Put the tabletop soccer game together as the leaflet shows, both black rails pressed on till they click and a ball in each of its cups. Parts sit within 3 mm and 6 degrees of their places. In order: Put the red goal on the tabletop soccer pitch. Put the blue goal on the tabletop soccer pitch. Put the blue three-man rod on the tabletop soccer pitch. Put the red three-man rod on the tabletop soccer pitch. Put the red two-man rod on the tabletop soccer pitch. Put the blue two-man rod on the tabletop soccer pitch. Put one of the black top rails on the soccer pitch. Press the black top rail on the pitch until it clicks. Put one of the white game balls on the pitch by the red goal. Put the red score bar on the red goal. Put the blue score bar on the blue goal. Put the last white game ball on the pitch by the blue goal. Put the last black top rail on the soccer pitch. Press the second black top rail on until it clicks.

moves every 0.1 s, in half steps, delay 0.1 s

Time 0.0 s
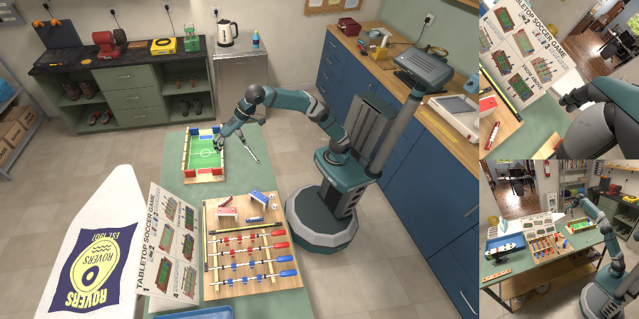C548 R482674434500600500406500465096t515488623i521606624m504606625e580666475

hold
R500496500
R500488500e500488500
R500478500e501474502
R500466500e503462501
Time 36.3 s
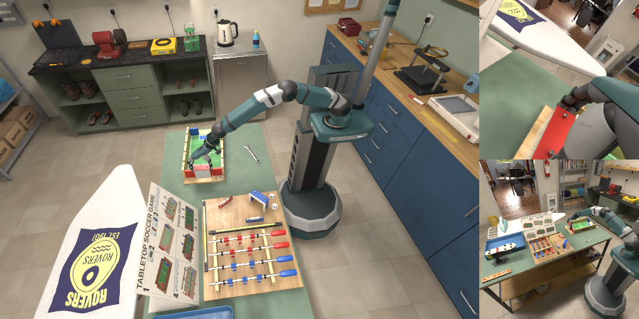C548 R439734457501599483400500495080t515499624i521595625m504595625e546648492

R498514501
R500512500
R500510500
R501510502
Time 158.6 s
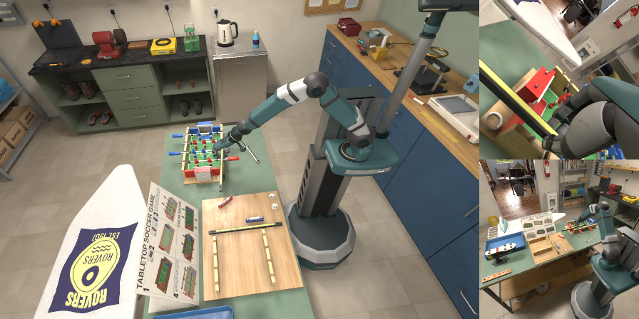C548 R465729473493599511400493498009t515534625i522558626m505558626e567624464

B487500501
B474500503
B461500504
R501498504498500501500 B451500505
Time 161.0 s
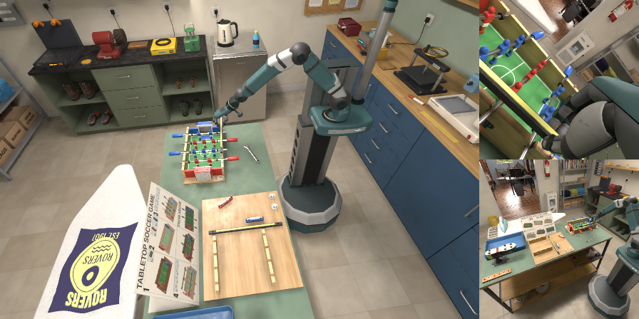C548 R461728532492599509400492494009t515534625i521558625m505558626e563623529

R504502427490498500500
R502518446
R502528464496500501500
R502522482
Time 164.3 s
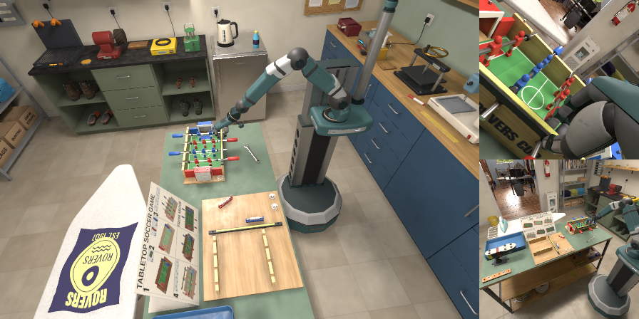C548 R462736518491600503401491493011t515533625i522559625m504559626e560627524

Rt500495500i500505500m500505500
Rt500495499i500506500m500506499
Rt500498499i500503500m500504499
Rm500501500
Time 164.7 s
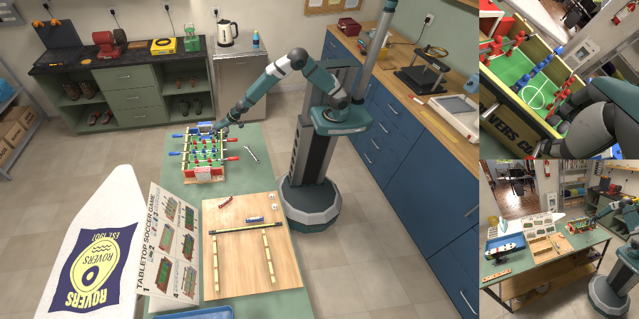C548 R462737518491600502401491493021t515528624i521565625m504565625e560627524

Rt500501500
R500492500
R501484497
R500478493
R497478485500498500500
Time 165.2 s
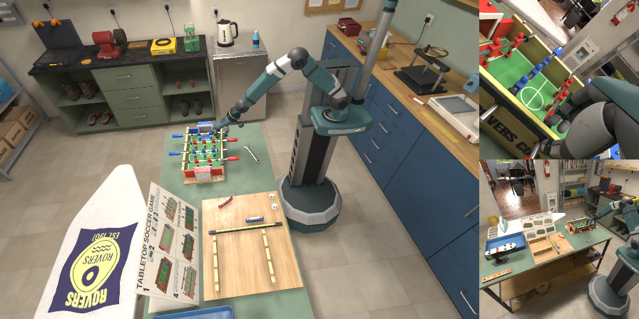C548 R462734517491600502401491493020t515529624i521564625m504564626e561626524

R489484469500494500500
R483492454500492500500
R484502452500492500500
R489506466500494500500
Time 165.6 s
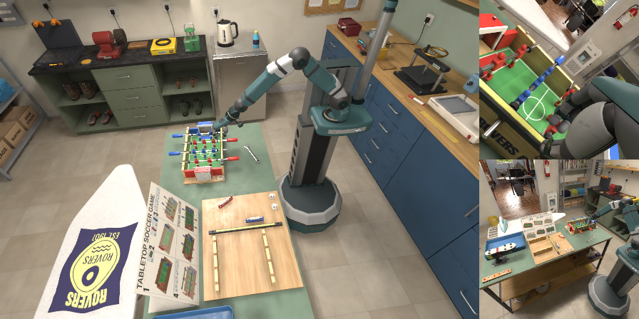C548 R459732511491600502401491489020t515529624i521564625m504564626e560627521

R495504482
hold
R501500497
hold
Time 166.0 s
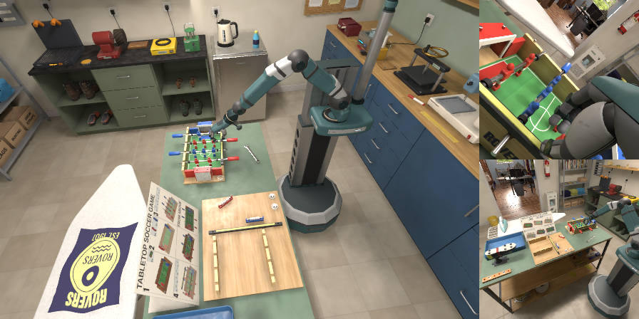C548 R458733507491600502401491487020t515529624i521564625m504564626e560627520

hold
R500506500
R500512500t501500500
R500516500
R500520500
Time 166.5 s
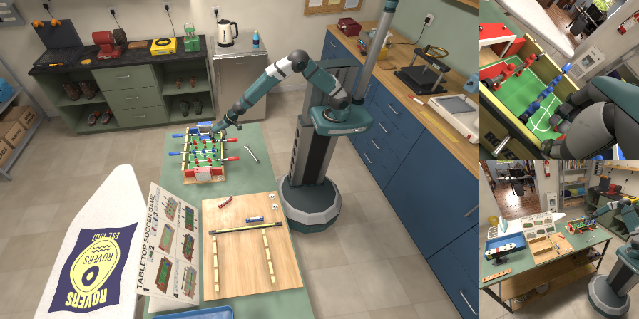C548 R459733507491600502401491487020t515530624i521564625m504564626e559628520

R500524500
hold
R497526499
R497526499
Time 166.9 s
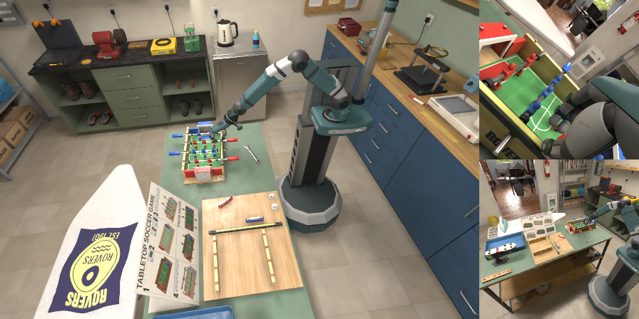C548 R459733507491600502401491487019t514530624i521564625m504564626e559628520

R498528501t502499501
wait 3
R497500499t503499502
R497478499
R497474499t503498501
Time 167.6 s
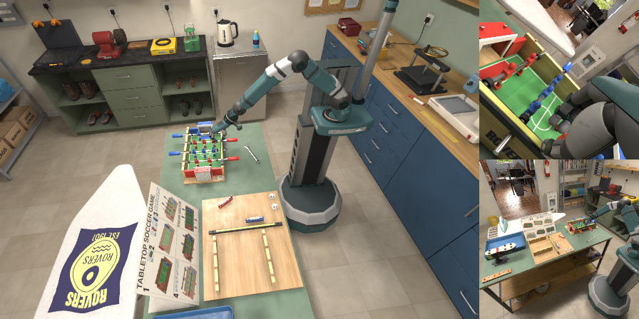C548 R458733507492600502401492487020t516529625i521564625m504564626e560627520

Rt499500499
hold
hold
R500500500
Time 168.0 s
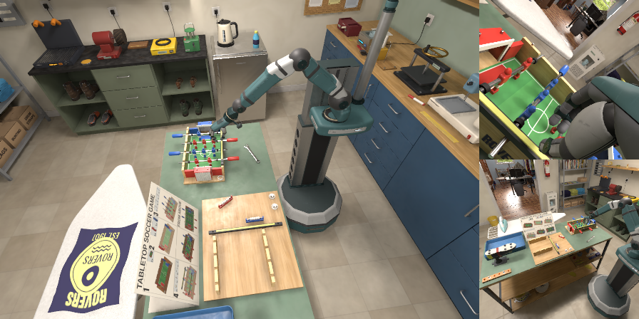C548 R458730507491600502401491487020t516529624i521564625m504564626e561626520

hold
hold
R500498500
hold
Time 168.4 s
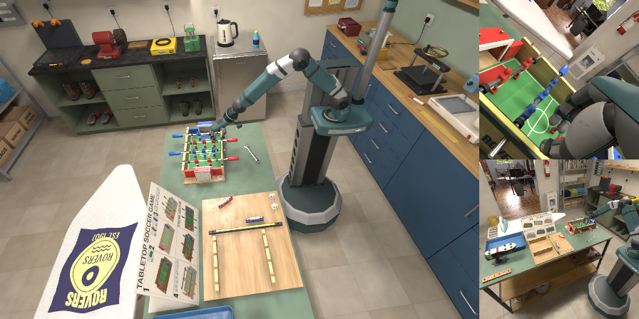C548 R458730507491600502401491487020t516529624i521564625m504564626e561626520

hold
hold
hold
Rt499499500i499502500m500499499
Rt499491502i499512503m500491493
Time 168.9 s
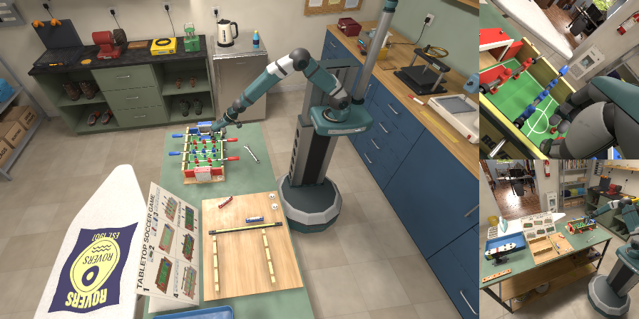C548 R459729507491600502401491487020t515529624i521565625m504564626e561626520

Rt499476502i497527502m501481476
Rt500466499i495534498m501483463
Rt500469497i495527496m502492462
Ri497515496m501497477
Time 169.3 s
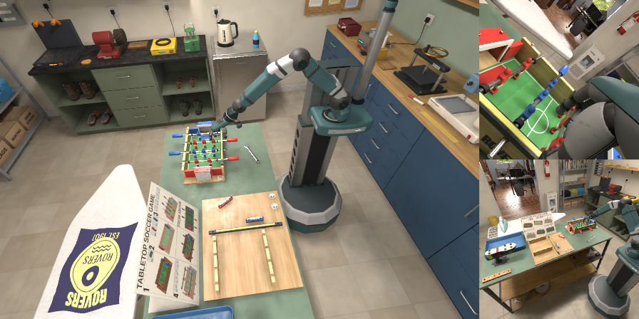C548 R459729507491600502401491487061t515496625i516600625m506544587e561626520

hold
Rt501497499m500499495
hold
hold
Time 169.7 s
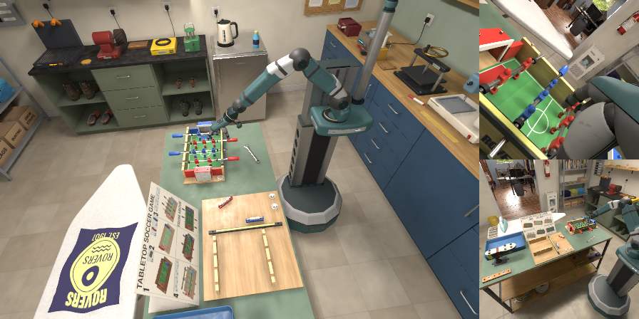C548 R459729507491600502401491487071t515488623i515605624m506543575e561626520

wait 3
R503500498t500503501i500498501
R516500482500496500500t500517502i500482502
R532500461500494500500
R544500443500490500500t500513500
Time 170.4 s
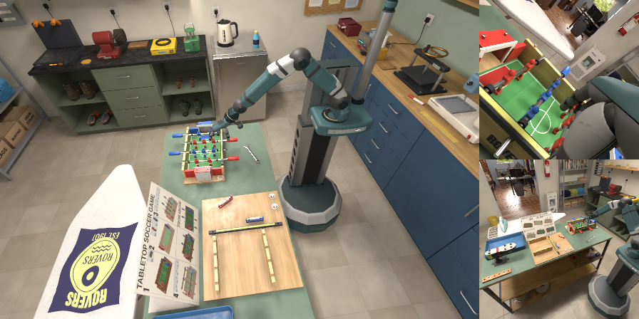C548 R463729502491600501402491484048t516503625i515588626m506543575e563624519

R553500435500488500500t500509499i500490499
R556500430500486500500t500511500i500489500
R556500430500486500500t500513500i500488500
R551500436499486498500t500512500i500493500
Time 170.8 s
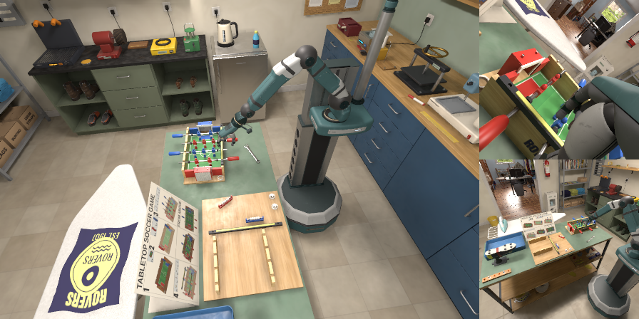C548 R474729489490600500404491474028t516516625i515576626m506543575e568620515

R542500447499488498500t500508500i500495500
R523500467t500499500m500500499
R510500486t500503499i500491499m500500498
Rt500501500i500498500m500501500
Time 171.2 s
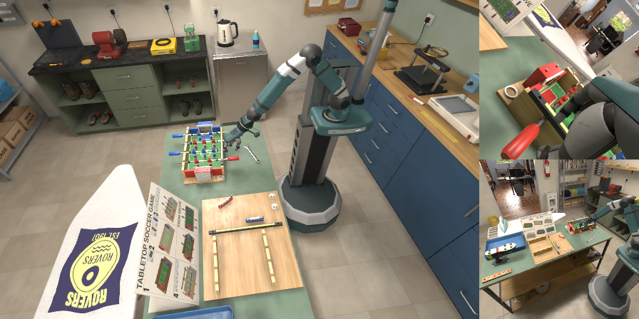C548 R478729483491600500405491471022t516520624i516571625m506543574e571619512

R501500497t500509499i500493499m500500499
Rt500501500i500502500m500500501
hold
hold
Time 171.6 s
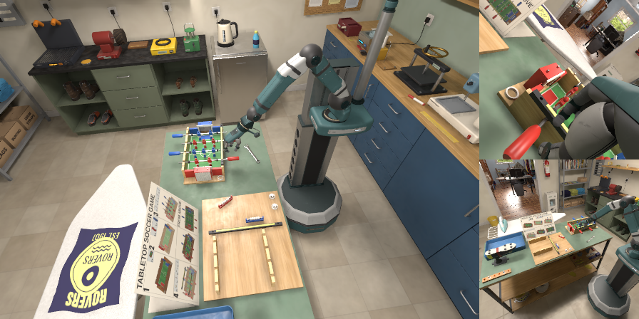C548 R478729483491600500405491471018t515523624i516570625m506543574e571619512

R499502498
hold
hold
hold
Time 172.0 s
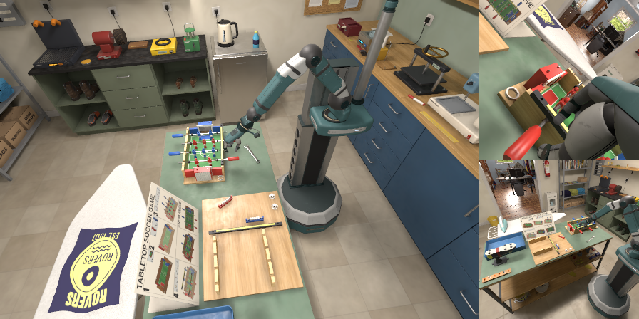C548 R478730483491600500405491471019t515523624i516571625m506543574e570619512

B501500500
B510500500
R500500500 B524500500
B538500500
B541500500
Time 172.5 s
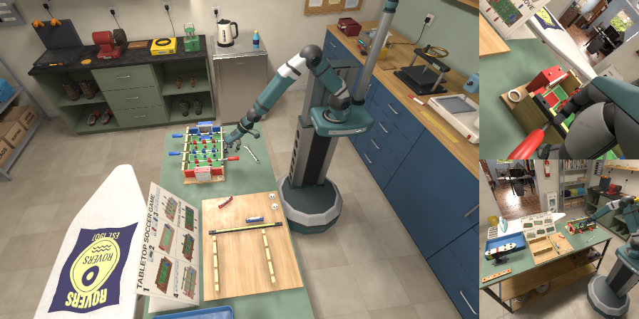C548 R478730477491600499405491471019t515523624i516571625m506543574e571619504

B534500500
B518500500
hold
hold
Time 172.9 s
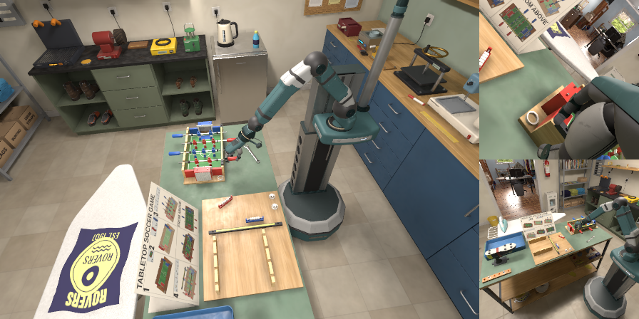C548 R479730465491600500405491471019t515523624i516571625m506543574e572619494

hold
hold
hold
hold
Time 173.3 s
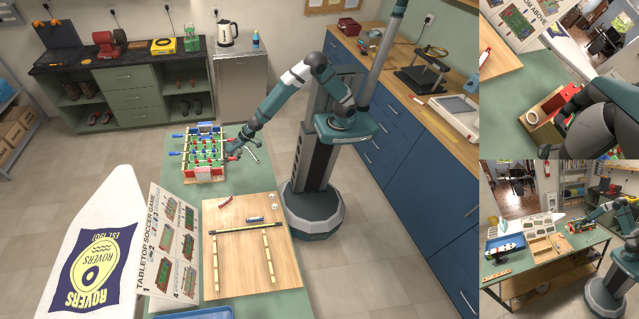C548 R479730465491600500405491471019t515523624i516571625m506543574e572619495

R517506479503492501500
R537512455504484499500
R555518436507478500500
R564520430507474500500
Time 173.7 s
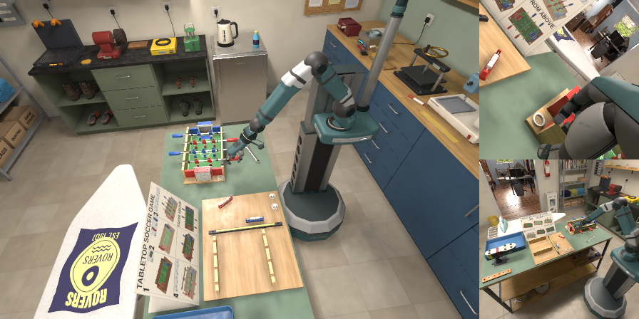C548 R486732458491600502408492462019t515523624i516571625m506543574e574618492

R567522425507472500500
R569522424507472500500
R571522423506472501500
R570520421506472501500
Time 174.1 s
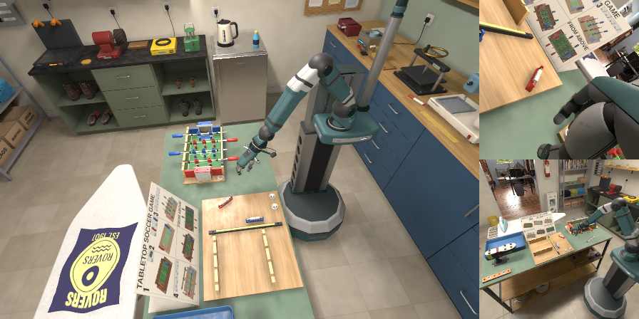C548 R499736444489599505417494444019t515523624i516571625m506543574e577618485

R570522421508470502500
R571522423508470502500
R571522423507470503500
R570522421507470503500
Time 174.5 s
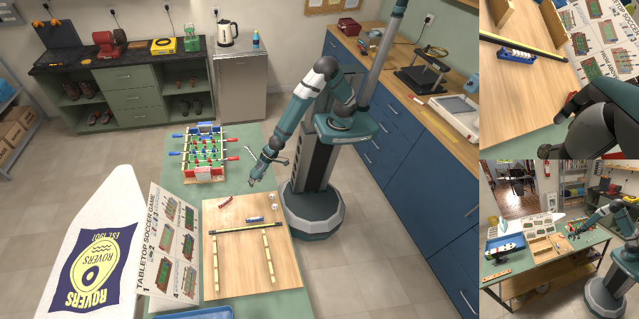C548 R513741429486599508431496427019t515523624i516571625m506543574e580618478

R571522423507470503500
R571522423506470501500
R565520432506474501500
R553516442504478502500
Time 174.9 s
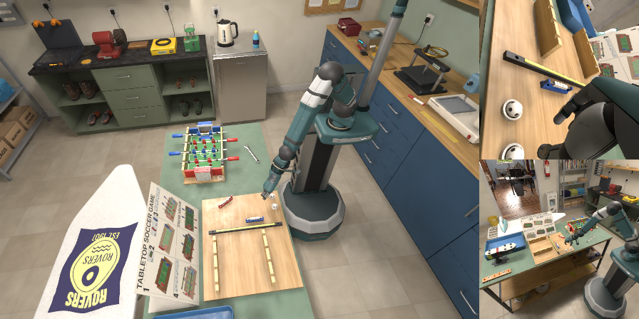C548 R525745416483598510446499416019t515523624i516571625m506543574e583621470

R534508465501486502500
hold
hold
hold
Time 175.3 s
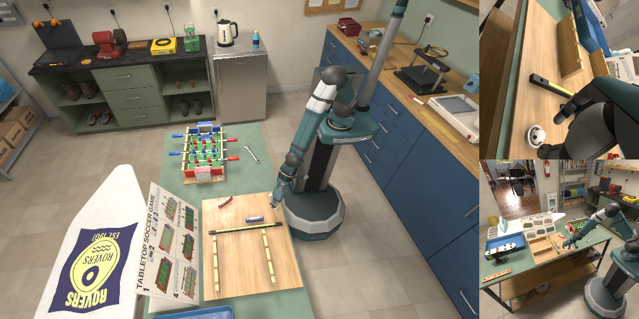C548 R530746410481598510453500412019t515523624i516571625m506543574e585621468

R501514497
R501528497501500497500
R499532498
R500526500
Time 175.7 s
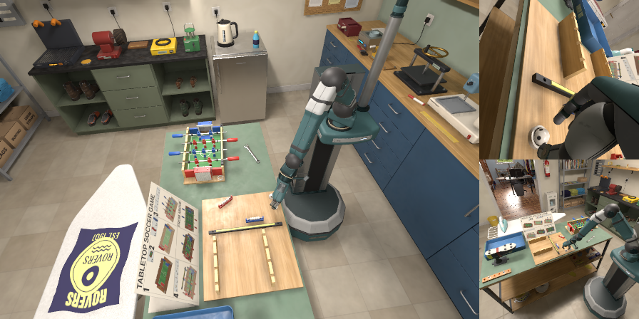C548 R530750409482598510453500412019t515523624i516571625m506543574e583624466

hold
hold
R500500500
R500500500500500500500
hold
hold
hold
R498500501
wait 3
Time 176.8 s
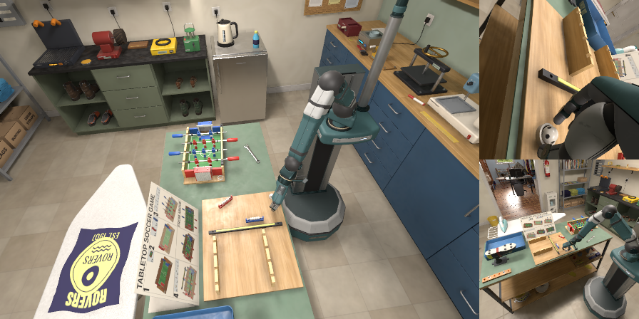C548 R530752410482598510453501412019t515523624i516571625m506543574e582625465

Rt500504500i500496500
hold
Rt500504500
Rt499503500i499496500
Rt499503500
Rt500503500i500496500
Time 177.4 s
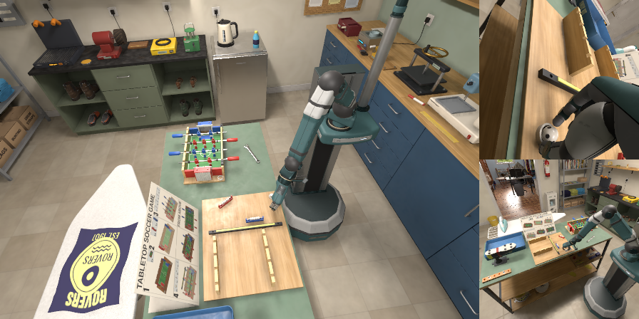C548 R530752410482598510453501412012t515527624i515566625m506543574e582625465

Rt500503500i500495500
Rt500503500
Rt500501500i500499500
Rt501504499i501496498m500500499
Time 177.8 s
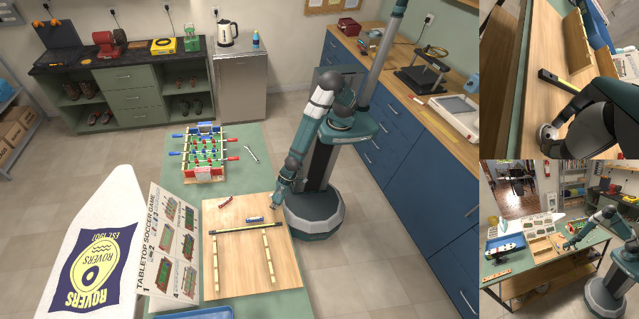C548 R530752409482598510453501412009t515529624i515563626m506543574e582625465

Rt501507498i501493497m500500497
Ri501493498
R498492501t500507498m500500497
R497476502m500500497
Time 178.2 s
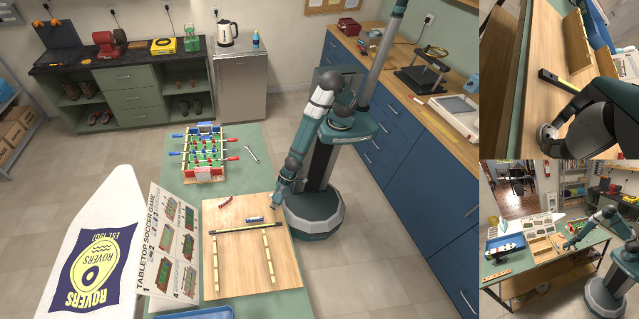C548 R530752410482598510453501412007t515530624i515562625m506543572e582625465

R479470515500504500500i501493498m500500497
R450474534500512500500m500500497
R424482552500518500500
R408488563500522500500m500500497
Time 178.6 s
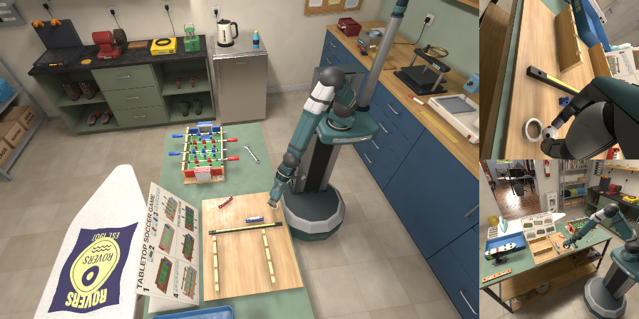C548 R524747414483598511448501415007t515530624i515562625m506544568e581622470

R404494568500524500500
R401494568500522500500m500500497
R402494569501522502500
R402494569501520502500
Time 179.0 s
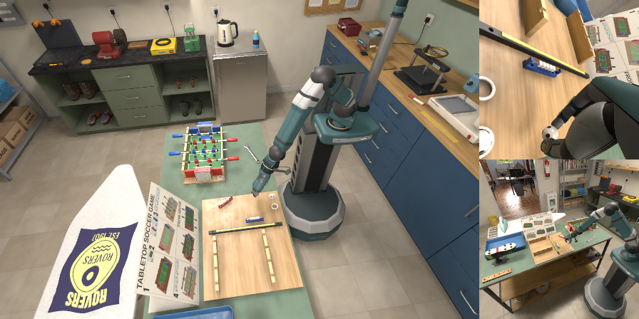C548 R504745427485598514435501424007t515530624i515562625m506544565e573625476

R403496571501520502500m500501498
R402494569500520500500
R402494569498520501500
R402494569499518503500
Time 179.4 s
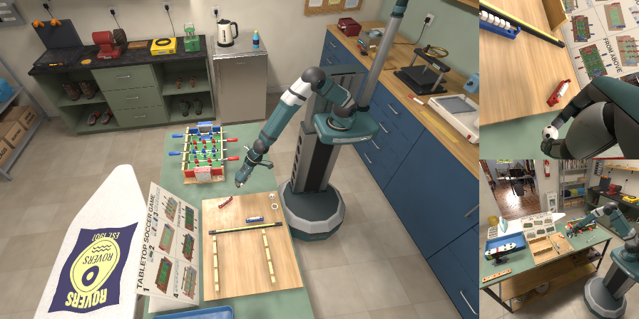C548 R482744442487598516424501436008t515530624i515562625m507545563e565629482

R406498569501516502500
R410502566501516502500
R425510554501512502500
R452524535501508502500
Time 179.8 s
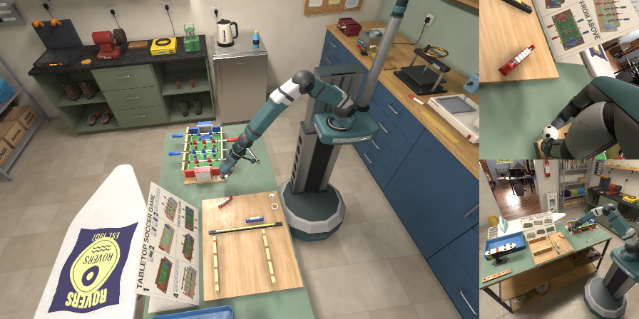C548 R466744454489598517418500443008t515530624i515562625m507545563e557637487

R476526519
hold
hold
hold
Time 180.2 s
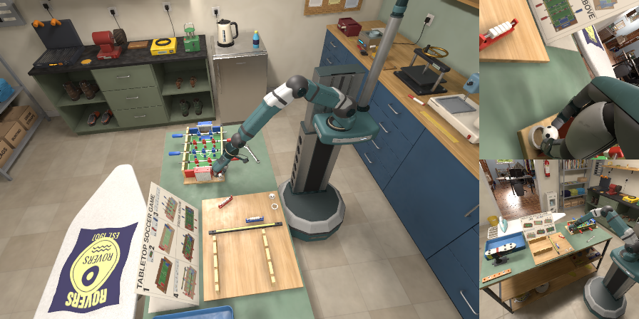C548 R462748457489598518416501445008t515530624i515562625m507545563e555640487

hold
R500504500498502501500
R500508500
R500510500
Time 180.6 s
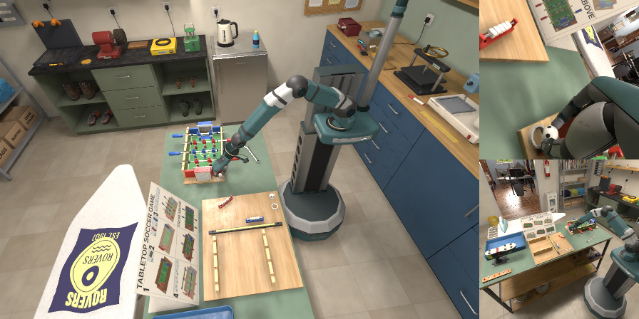C548 R462749457488598517416500446008t515530624i515562625m507545563e555640487

R499508498
R502508499
R502510499
R500510500
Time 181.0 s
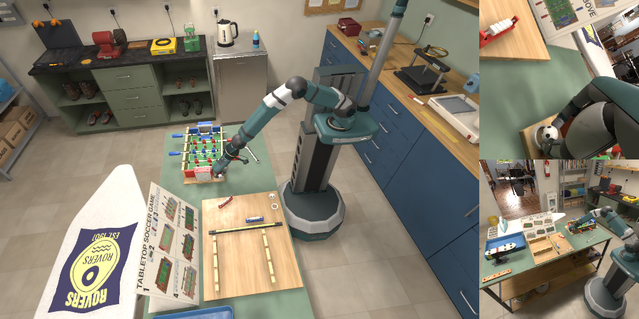C548 R462750457488598517416500446008t515530624i515562625m507545563e554641487

R500508500
hold
hold
hold
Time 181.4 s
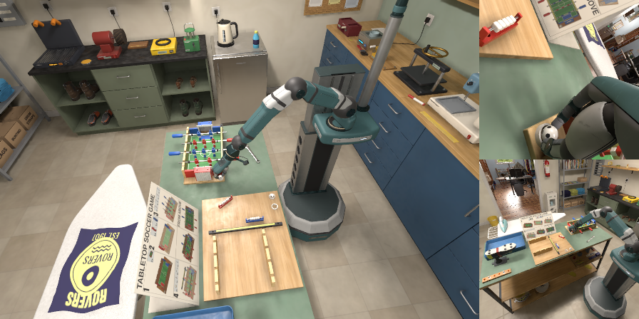C548 R462752457488598517416500446008t515530624i515562625m507545563e554642487

Rt501504499i501497499
Rt500501500i500499500
Rt500498500i500502500
Rt500496500i500504500
Rt500496500
